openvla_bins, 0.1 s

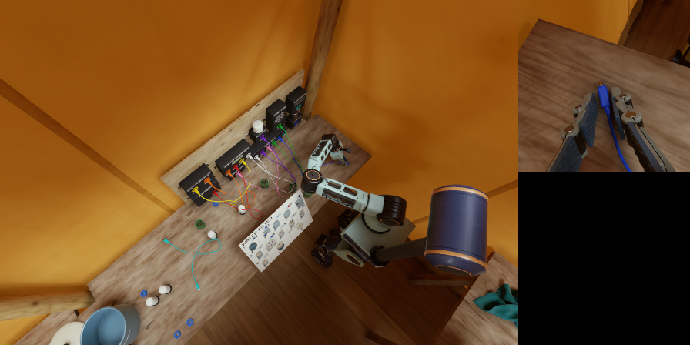R 558 -70 1571, 57 41 71, -17 90 -39, 21. Base. Camera 1453, -3 -40 -91

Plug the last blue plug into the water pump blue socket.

128 129 130 128 128 128 39 128 128 128
